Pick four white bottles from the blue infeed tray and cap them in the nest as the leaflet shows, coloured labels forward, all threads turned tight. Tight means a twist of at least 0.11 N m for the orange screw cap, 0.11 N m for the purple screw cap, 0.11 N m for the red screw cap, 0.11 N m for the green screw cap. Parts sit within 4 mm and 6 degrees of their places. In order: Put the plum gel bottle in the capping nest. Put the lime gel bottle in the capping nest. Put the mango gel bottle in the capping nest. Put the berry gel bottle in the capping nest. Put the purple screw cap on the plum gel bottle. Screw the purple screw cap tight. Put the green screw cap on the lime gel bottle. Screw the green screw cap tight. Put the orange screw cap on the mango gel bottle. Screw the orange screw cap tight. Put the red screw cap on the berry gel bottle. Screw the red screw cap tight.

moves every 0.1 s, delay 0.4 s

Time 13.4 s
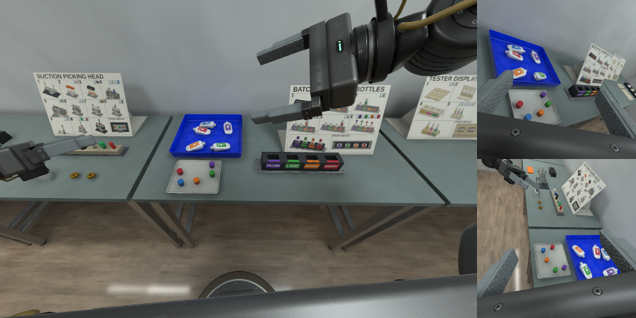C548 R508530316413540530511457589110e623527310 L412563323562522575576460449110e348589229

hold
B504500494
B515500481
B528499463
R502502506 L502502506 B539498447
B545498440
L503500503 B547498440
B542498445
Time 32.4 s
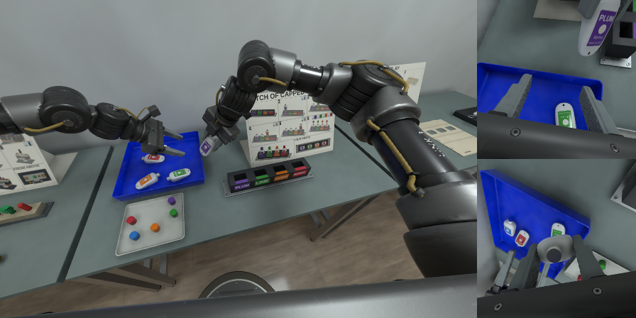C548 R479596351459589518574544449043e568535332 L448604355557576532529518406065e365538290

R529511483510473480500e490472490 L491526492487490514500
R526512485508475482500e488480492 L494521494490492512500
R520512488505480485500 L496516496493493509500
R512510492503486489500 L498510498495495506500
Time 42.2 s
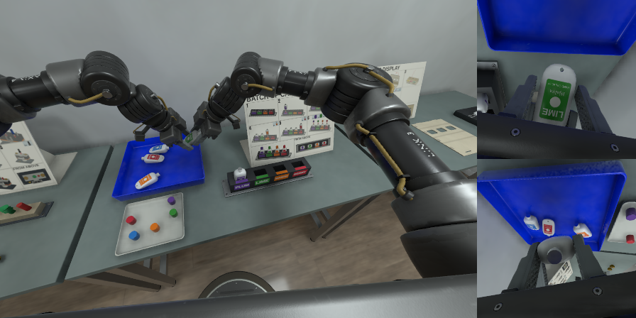C548 R461595360437577510524532408043e563541333 L456600361529588536476470592062e383535306

R509497499504495497500 L498495497
R519495497508491494500 L493493494499499499500
R530493494513486490500 L485494491498498499500
R540492491517481486500 L475498487496496499503
R546494488519477484500 L465504482494493499500
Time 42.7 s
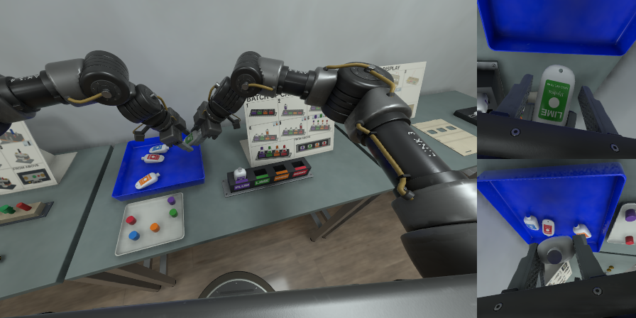C548 R462595360438578510528534410043e563540333 L456599360529588536476470592062e382535306

R550498486519474482500 L458512480493491499500e473505477
R550501486517473481500 L454518479492490499500e473507475
R550503485516473480500 L453522479491490499500
R550506485515473480500e518475488 L453524479491489499500
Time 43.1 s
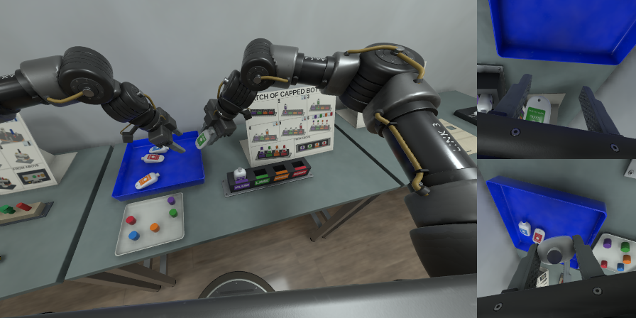C548 R478592357450585515556545430043e572530331 L446598355528590533470475592065e375535300

R551510484513471480500e516479489 L452527479491489500500
R550514484511471479500 L454528480491489500500
R545518485509472479500 L459528482491490500500
R538521488508475481500 L466527485492490501500
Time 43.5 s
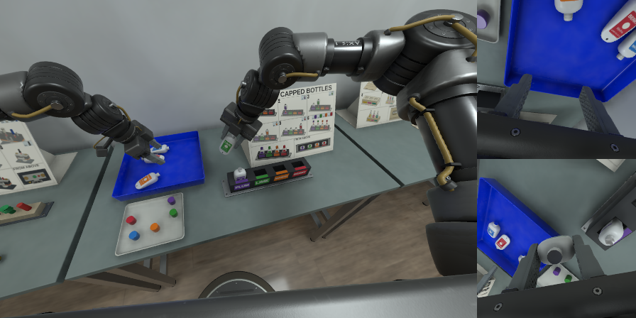C548 R499594351468592521588537470043e580519326 L426607346525593526456487589065e363540288

R527520492505479484500 L475522490495492501500
R516516495503486489500 L484516494497495501500
R508510497502492494500 L491510496498498500500
R504504499 L497504498499499500500
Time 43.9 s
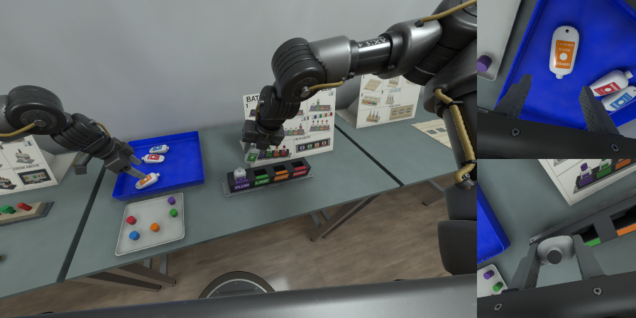C548 R517601345486596525599511512043e585516324 L409619339522596518443498582065e356546280

hold
hold
hold
L500500500
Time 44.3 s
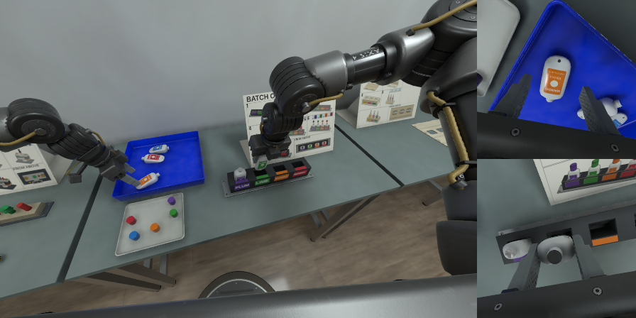C548 R522606343492596527597500526043e583516324 L404624337521596516439500579065e354548278

R499501500 L500501500500500500493
R499504500500500499500 L501503500
R500508499 L502507501
R500515500 L503512502500499500500
R500520500499499500500 L505516502
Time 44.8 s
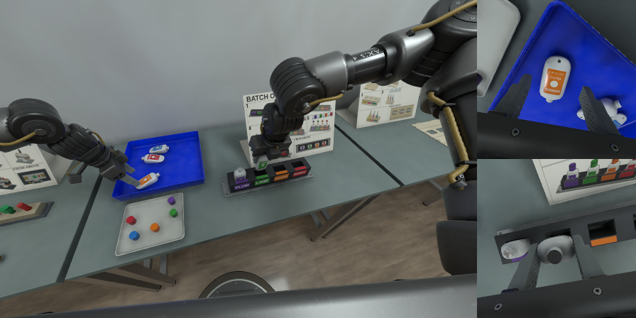C548 R522606343492596527597501526043e583517324 L404624337521596516439500579065e354548278

R500522500e496513505 L505518503
R500520500 L504517503
R500517499 L503515502e502504504
R500513500 L502511501
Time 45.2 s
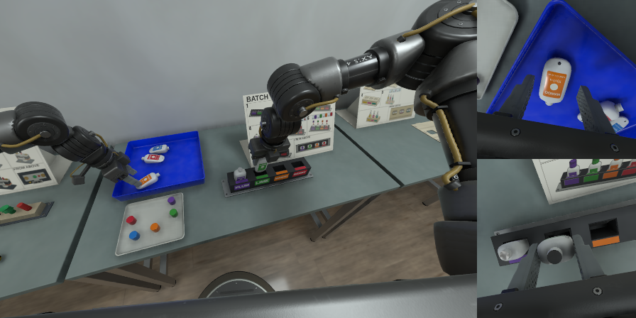C548 R522611343493596527597500526043e582521327 L405628338521597516438500579058e355551279

R500509500 L502507501
R500505500 L502504501
L501503500
L500501500
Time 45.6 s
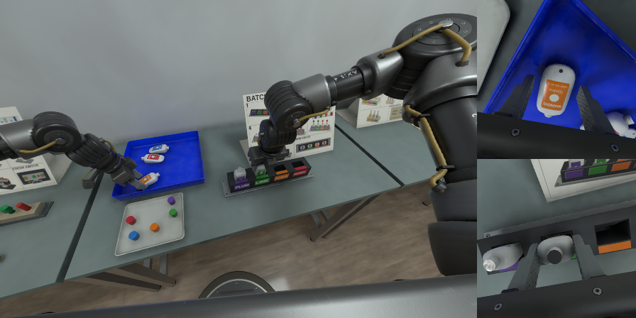C548 R522618343493596526596500526043e581525328 L407634339521597516438500578058e356552281

hold
L500499500500500500460
L500500500500500500460
L500500500500500500460
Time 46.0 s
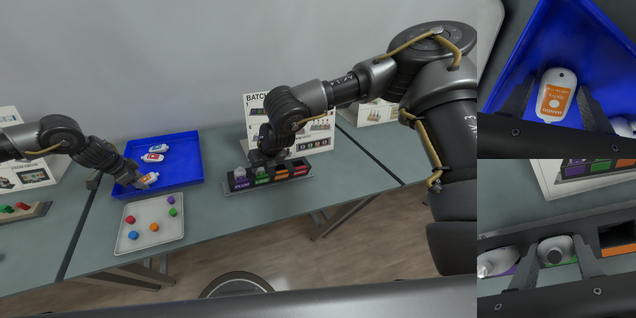C548 R522620343493596526596500527043e581526328 L407635339521597516438500578058e356553282

L500500499500500500460
L500500499500500500490
L500500500500500500490
L500500500500500500490
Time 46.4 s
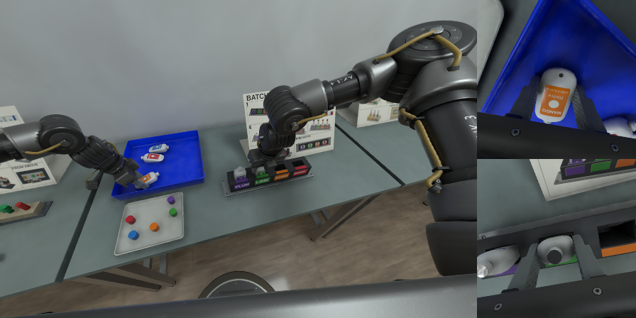C548 R522620343493596526596500527043e581526328 L407635339521597516438500578043e356553282

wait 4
R500500499500500500519
hold
hold
R500500500
hold
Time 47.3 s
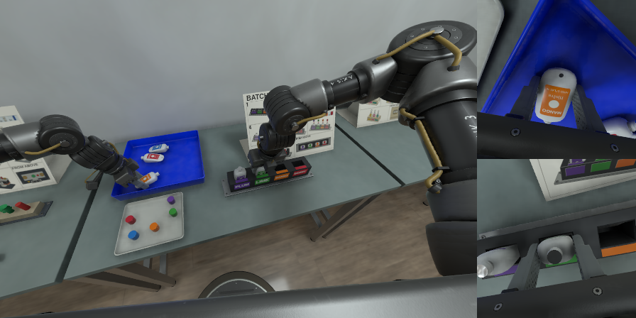C548 R522620343493596526596500526049e581526328 L407635339521596516438500578043e356553281

hold
R500498500 L501498500
R500494499 L501496500
R500486498500501501500 L503490501501501499500
R499477498500504502500 L506484503502503497500
R496470499499508506500 L512477505504505496500
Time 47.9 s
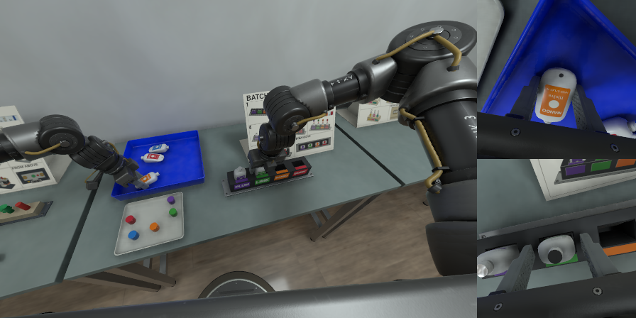C548 R522620343493596526596500527062e581526328 L407635339521596516438500578043e356553281

R491465500497513510500 L519472508506507494500
R485465503495518513500 L526470512508509492500
R477466507493523516500 L533469516510511490500
R470470510491525518503 L537472517511512490500
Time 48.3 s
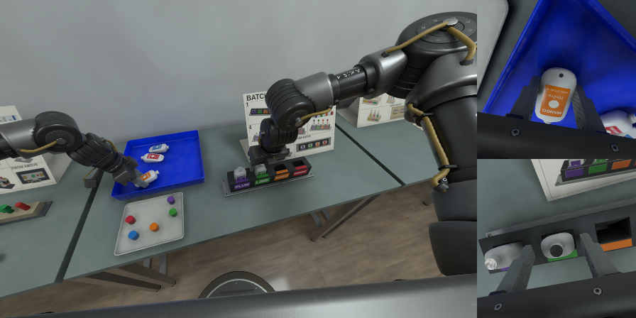C548 R521612343492596526597502523062e583520326 L409630340523596517440500580043e356550281

R464475512490526519500e499500500 L540474518512512490500e505498507
R462479513489526518500 L542476519513512490500e505499508
R460481513488525518500 L543476520513512490500
R459484513486525518500 L543477519513511490500
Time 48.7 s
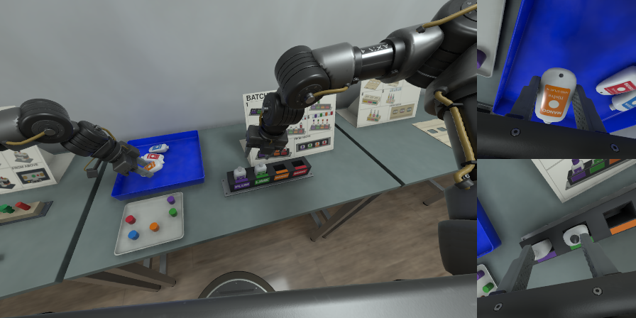C548 R513598345479595523597523494062e587517324 L421618345537589525452496587043e356549281

R458487514485524518500 L542478518514510491500
R458489514484523517500 L538481516513509492500
R457491514482523517500 L533483514512507493500
R460494512483522515500 L524488510509505495500
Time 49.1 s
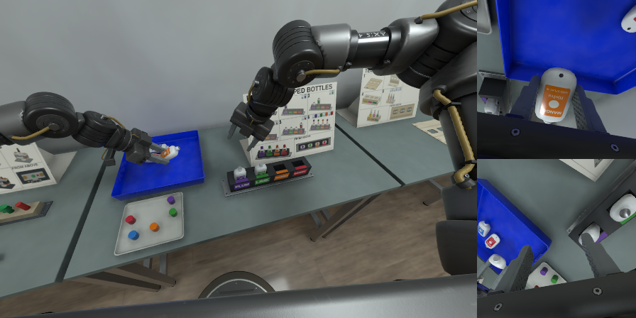C548 R497589350462591518578542454065e583520326 L438608353554578532467485593043e360549286

R464497510484519513500 L516492506506503496500
R472499508488514510500 L509495503503502498500
R482501506492509507500
R490501502495505505500
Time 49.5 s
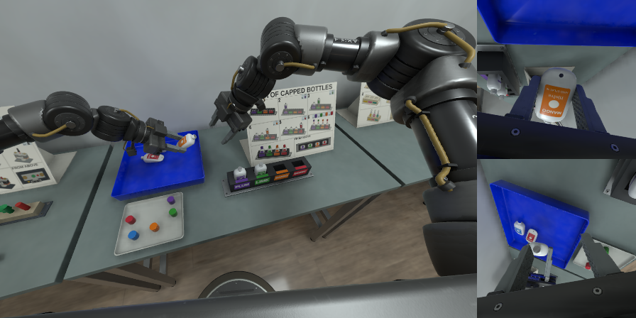C548 R479585356446583512546541421065e575528330 L453600360566565537475472593043e363552291

hold
R500499500
R500499500
hold
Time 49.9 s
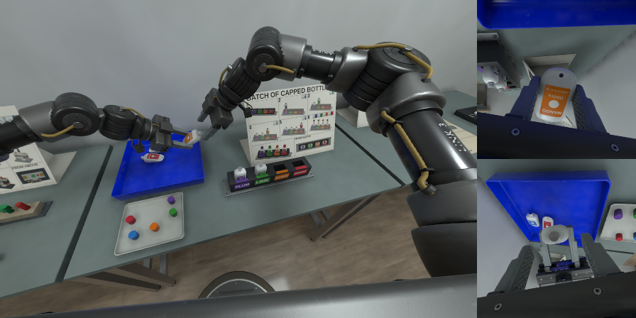C548 R468585359437577509525531408065e571534332 L457599361568562538477469592043e364553292

R497503500500501500494
R493509501
R488515502500501500492
R484520502
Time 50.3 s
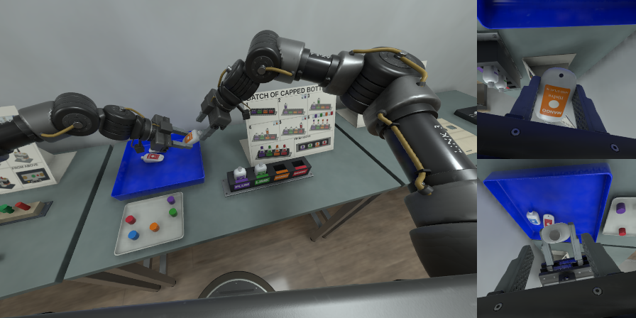C548 R468585359436577509524531408065e571535332 L457599361568562538477469592043e364553292

R485519502e485510502
R489514501e489507501
R494506501500500501500e496502500
Re499501500
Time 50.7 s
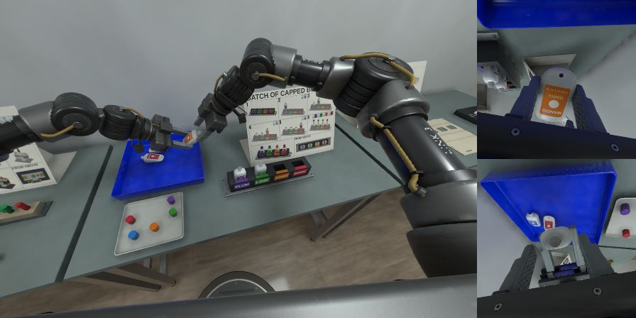C548 R463592360437577510523531408057e566538332 L457599361568563538477469592043e364553291

R500500500
R500500499500500500460
R500500499500500500460
R500500499500500500460
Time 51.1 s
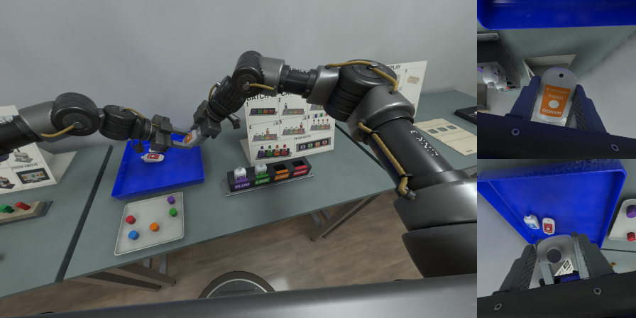C548 R460594360436576510523531408057e563540333 L457599361568563538477469592043e364553292

hold
R501500500500500500460
R500500500500500500490 L500499500
R500500500500500500490
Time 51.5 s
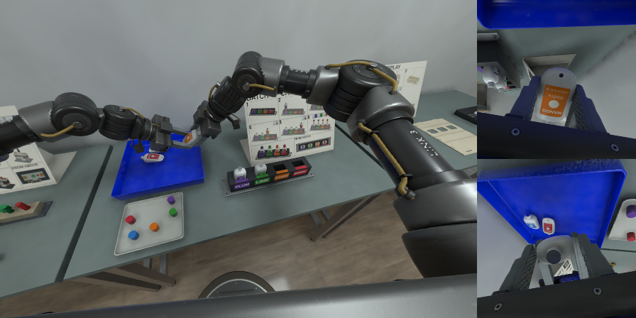C548 R460594360436576510523531408044e564540333 L457599361568563538477469592043e364553292

R500500500500500500490
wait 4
L500499499500500499519
hold
hold
R500499499
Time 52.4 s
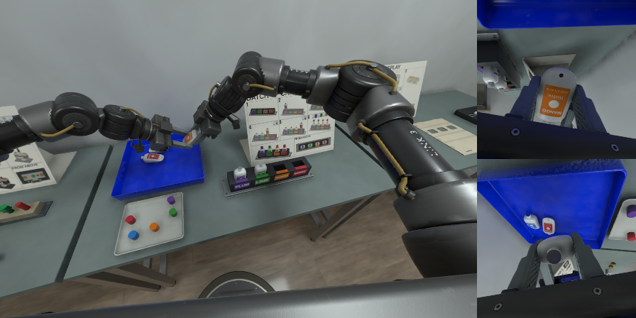C548 R460594360436576510523531408043e563540333 L457599361568563538477469592043e364553292

R503498499501499499500 L499500500
R509495499503497498500 L498498499
R520492499507493495500 L493497498500500502500
R532489498511488491500 L486497497498500505500e496487496
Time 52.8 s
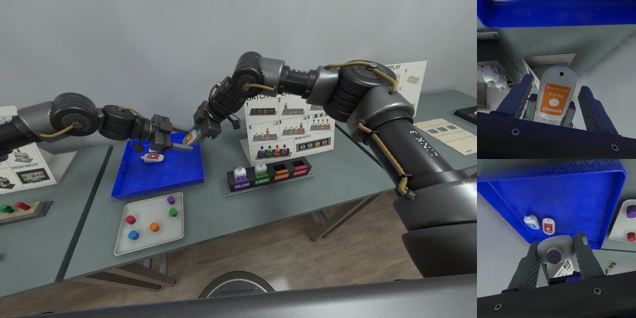C548 R460594360436576510523531408043e563540333 L457598361568562538477469592062e364553291

R544487496515483488500 L477501499496500509503
R553487494517480486500 L469506502493500513500
R558490492517478485500 L463513506491500517500
R560494492517477484500e533470486 L459519510489500521500
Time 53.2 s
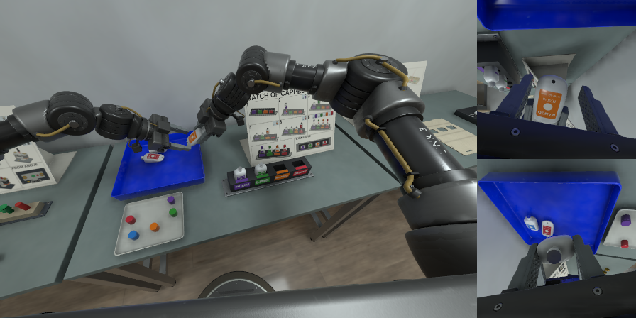C548 R468592360441580511534537414043e568535332 L454598360567564537478469592062e363551290

R561498491516476483500e532472484 L456523513487500524500
R561501490515475482500e531475483 L455525514487500526500
R562504489513475482500 L455527514487500526500
R561507490512475482500 L457527513487501525500
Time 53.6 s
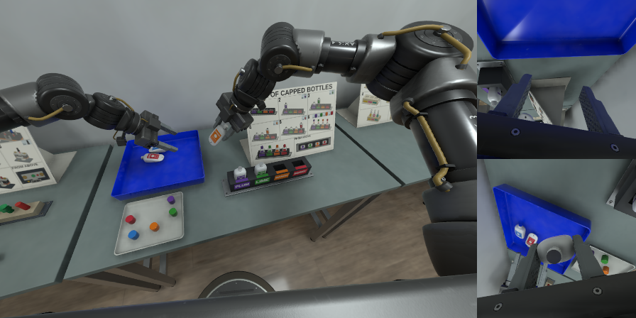C548 R491587357454587516566546440043e582523327 L438603362550582529484476596065e366543293

R559514490511475481500 L462526511488500523500e549487531
R555521490509474480500 L469523509490500520500e547491527
R548525491508475482500 L477518507493500516500
R537527493506478484500 L486513504495500511500
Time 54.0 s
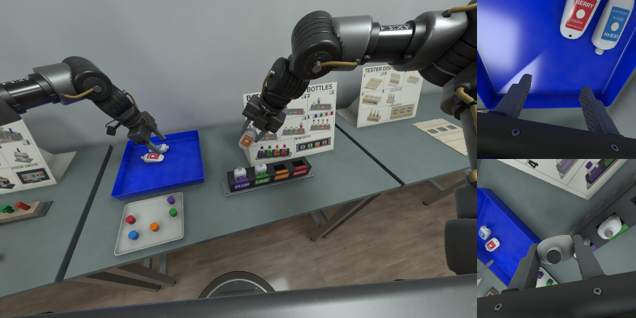C548 R517589353470593521591534478043e595515320 L420614368518598511491490599065e381536306

R526526495504483487500 L492508501497500507500
R514519497503489491500
R507512498502494495500 L498501500
hold
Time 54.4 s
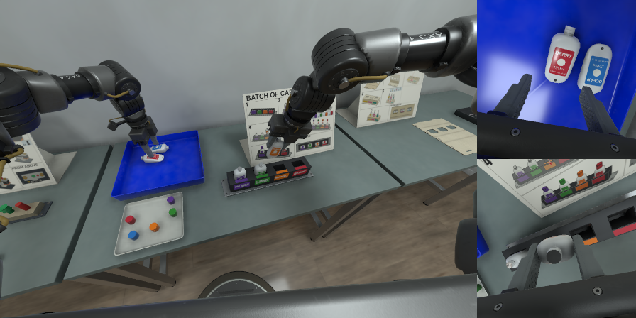C548 R537599349487596525598510515043e602515317 L410621371496600499492500600065e397535314

R501501500500499499500
L501500500
hold
R499502499 L500502500500500500488
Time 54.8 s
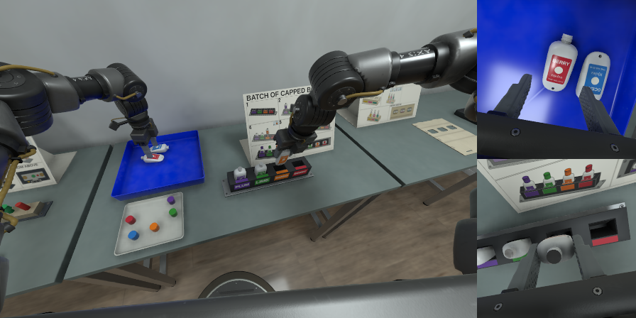C548 R541605348492596527597501526043e603518319 L409622371493600498492501600065e399536315

R500505499499500501500 L500505499500501500500
R500511499 L499510499501502500486
R501518500 L499515499501502500500
R500522500e498512506 L499519499501502500500
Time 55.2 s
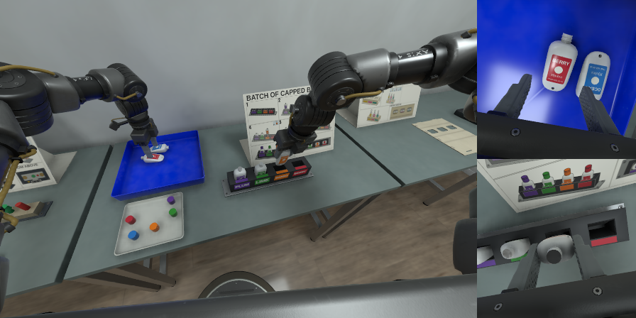C548 R541605348492596526596500526043e602518319 L409623371493600498492501600065e399536315

R499522500 L499520499
R500519500 L498517499
R500515500 L499514499
R500511499 L499510500
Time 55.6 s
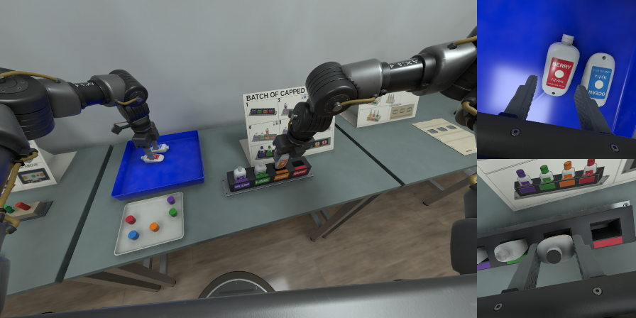C548 R541612348492596525596501526043e602522321 L409628371493600500495500600051e397539315

R500507499 L500507500
R500504500 L500504500
hold
hold
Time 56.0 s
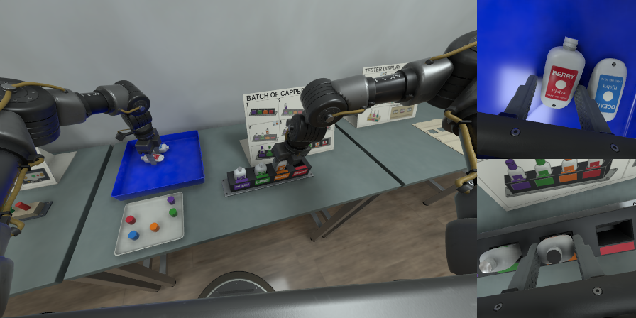C548 R541619348492596525596501526043e602527323 L408635371493600500495500600051e397543316

L500499500500500500460
L500499500500500500460
L500500499500500500460
L500500499
L500500500500500500490
L500500500500500500490
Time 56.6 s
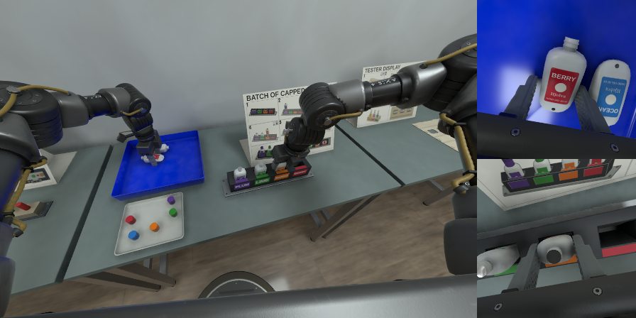C548 R541620348492596526596501526043e601528323 L408636371493600500495500600051e397544316

L500500500500500500490
hold
hold
hold
hold
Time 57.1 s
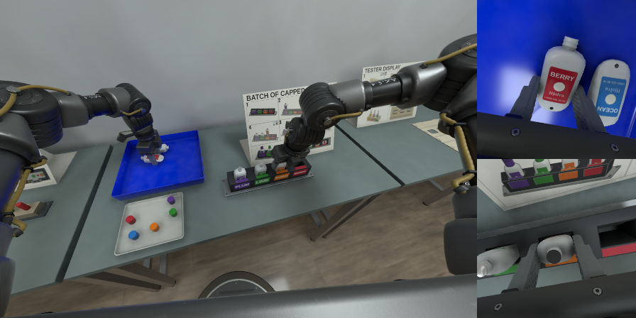C548 R541620348492596526596501526043e601528323 L408636371493600500495500600043e397544316

R500500500500500500519
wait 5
R500498499 L500498500
R500495499 L500495500500502499500
R500490499 L501489499501506499500
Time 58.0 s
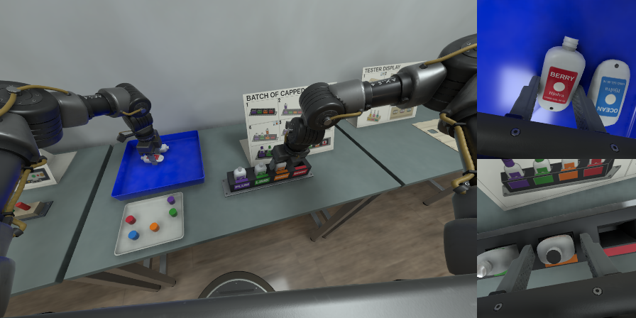C548 R541620348492596526596501526062e601528323 L408636371493600500495500600043e397544316

R500484498499501501500 L503483499502512498500
R497477498499504503500 L506480499502520496500
R493470498498508506500 L510479498503528495500
R487468500497512508500e502483492 L513481497505533495500
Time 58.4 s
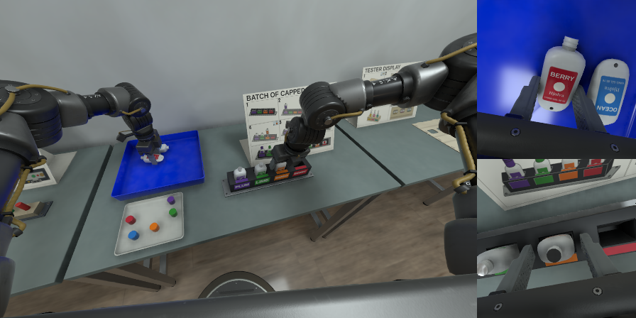C548 R541619348492596525596501526062e602526322 L408634371494600500497500600043e396542315

R479467502496516511500e499483493 L516482497506535495500e486482488
R471470504495518513500 L518484496506535495500e487483488
R464473506493520515500 L519484496507535495500e487486488
R460478506492522515500 L520486496509535496500e487488488
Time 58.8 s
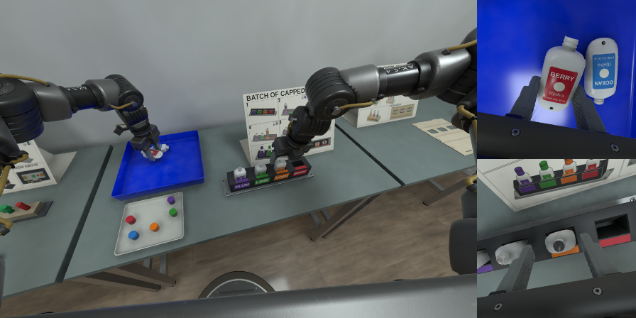C548 R539608348488596524598508518062e604520319 L411626370500600505530495595043e390536311

R457481507491522515500 L520487496510535497500
R455483507490521515503 L520486496511534498500
R455485507490521515500 L521487495511534498500
R455487507489521514500 L521487495512534499500
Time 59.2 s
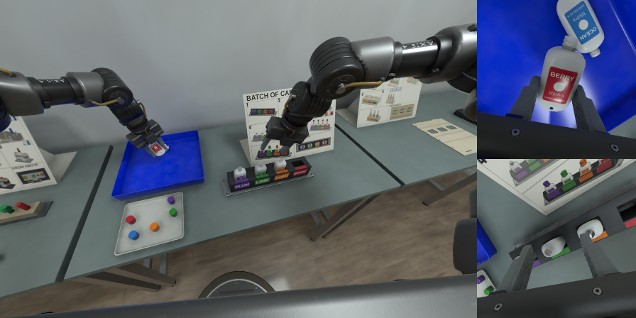C548 R526596350476595521596527490062e600517319 L419619369512599513572483567043e385529306

R454489508488521514500 L521488495513534500500
R454490508487520514500 L521488496515533500500
R454491507487519514500e477511509 L521489496515532500500
R454493507486519514500 L522488495516532501500e494495493
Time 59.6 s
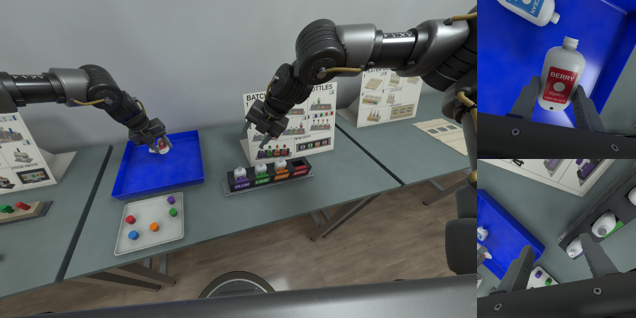C548 R508589352462591518580542456065e591519324 L428614367522595520594474520043e381526302

R455495507486518513500 L522488495517532502500e495493493
R460497507486516511500 L522488495518531502500e495495494
R465500506488514510500 L522489495519531503500e492502494
R474500504491510508500 L521489495520530504500e491507495
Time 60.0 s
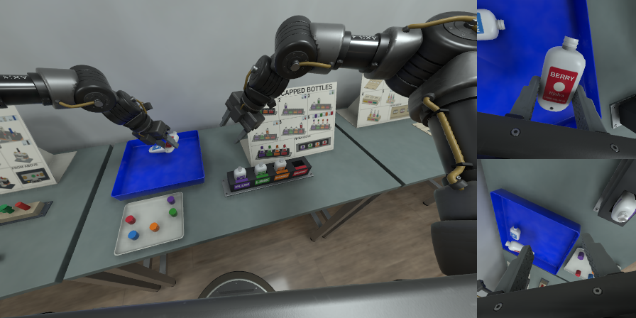C548 R488585356449585513554544428065e581524328 L437609365533591526592476468043e378524299

R483501502494507505500 L522489495521530504500
R491500501497504503500 L521488496520528504500
L520489496519525504500
L516492497516519503500
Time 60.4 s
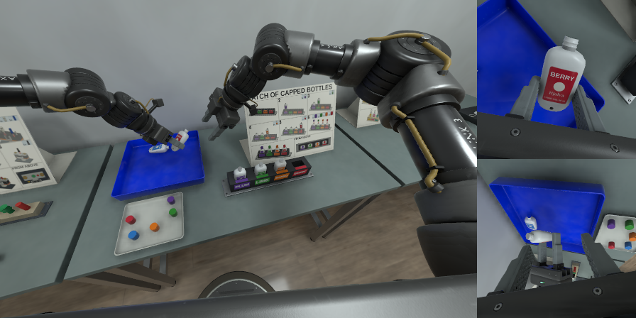C548 R472584358439579510529534411065e572531331 L446605363542584533568494427043e376524297

L511495498511513502500
L505497499506508501500
hold
hold
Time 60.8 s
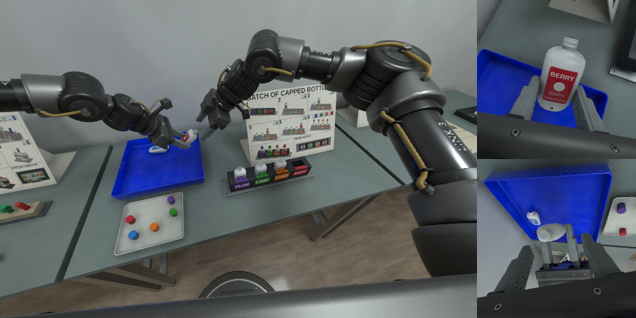C548 R468584359437577510524531408065e571532331 L454600361551577538535522409043e374525296

hold
R496506501500500500494
R490513501500500500492
R485519502
